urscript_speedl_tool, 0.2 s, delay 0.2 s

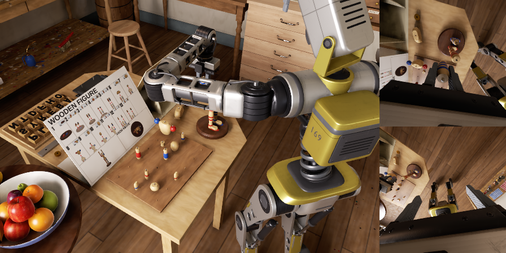R 392 437 1089, 0 100 0, 96 0 27, 110. L 56 731 1035, 0 100 0, 85 0 -53, 25. Base. Camera 983, 0 68 73, 100 0 0

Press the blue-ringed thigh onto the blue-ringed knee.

speedl(in_tool([0.000, 0.000, 0.000, 0.00, 0.00, 0.00]), a=5) # right
rq_move(0) # right
speedl(in_tool([0.089, 0.061, 0.069, 0.00, 0.00, 0.00]), a=5) # left
rq_move(254) # left
set_base([0.000, 0.000, 0.00])
